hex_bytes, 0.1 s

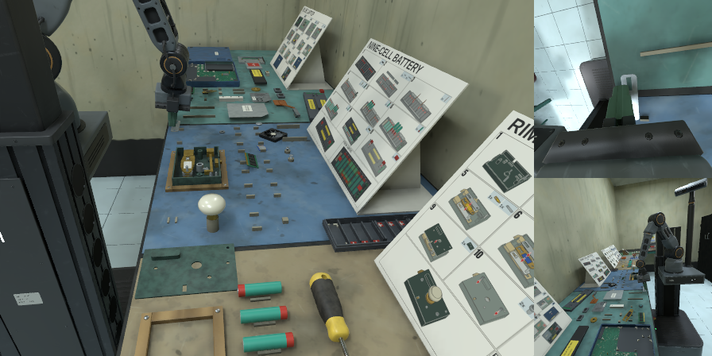R -263 406 997, -17 97 18, 98 13 18, 0. Base. Camera 1225, 2 51 86, 100 -4 0

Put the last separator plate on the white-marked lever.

8168007C3800800800B3B800800800
